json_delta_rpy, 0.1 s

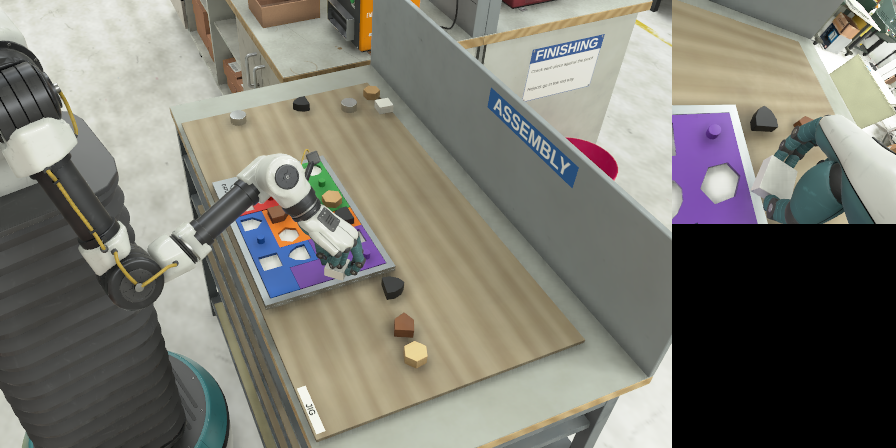R 423 -415 85, 0 0 -100, 52 -85 0, 35, tips 15 21 124, 23 71 125, 7 71 125, -10 42 56, -22 41 51. Base. Camera -110 -1138 1021, 43 59 -68, 81 -59 0

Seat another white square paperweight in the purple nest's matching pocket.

{"arm": {"position": {"x": 17.3, "y": 14.2, "z": -0.5}, "rotation": {"roll": 0.2, "pitch": 0.0, "yaw": 7.5}, "grip": 0.21}}
